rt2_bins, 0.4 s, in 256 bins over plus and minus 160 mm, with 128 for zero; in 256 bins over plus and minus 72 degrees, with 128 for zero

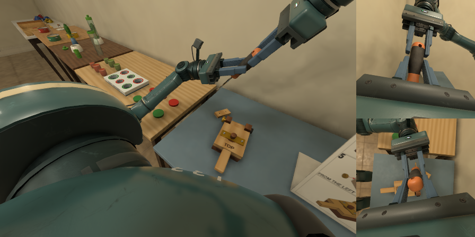R 481 124 339, 5 48 -88, 95 26 20, 35. L 482 146 308, 18 -93 33, -94 -26 -20, 32. Base. Head 42 48. Camera 88 53 466, 50 45 -74, 67 -74 0

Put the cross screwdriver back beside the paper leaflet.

0 125 117 151 127 129 128 138 128 128 128 128 128 128 212 128 128 128 128 128
